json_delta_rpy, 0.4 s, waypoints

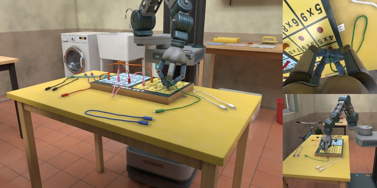R 500 183 65, 22 -12 -97, 94 28 18, 11, tips 0 -10 154, 10 0 152, 0 19 157, -15 0 156. Base. Camera 1471 549 349, -85 -44 -31, -46 89 -1

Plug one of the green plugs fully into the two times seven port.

{"arm": {"position": {"x": -1.8, "y": 1.3, "z": -0.8}, "rotation": {"roll": 1.2, "pitch": 2.7, "yaw": 0.4}, "grip": 0.00, "thumb": {"thumb_x": 0.0, "thumb_y": 4.3, "thumb_z": -2.1}, "index": {"index_x": -7.5, "index_y": 0.0, "index_z": -3.9}, "middle": {"middle_x": 0.0, "middle_y": -18.0, "middle_z": -9.0}, "ring": {"ring_x": 15.7, "ring_y": 0.0, "ring_z": -8.3}}, "base": {"forward": -0.1, "left": 0.0, "turn_left": 0.1}}
